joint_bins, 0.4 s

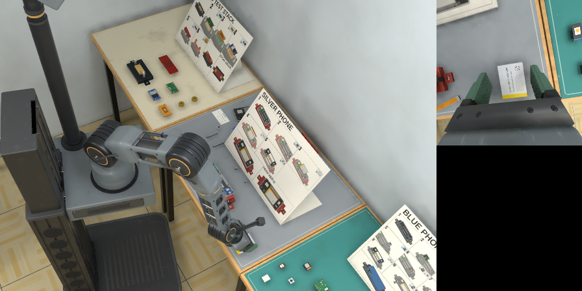R joints 42 58 106 -80 -29 -151, 467 -252 43, 55 13 -82, 22 -98 -1, 73. Torso joints 563. Base. Camera 101 -931 1560, 19 57 -80, 97 -25 6

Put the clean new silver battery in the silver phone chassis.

128 139 120 133 127 122 173 128 128 128 128
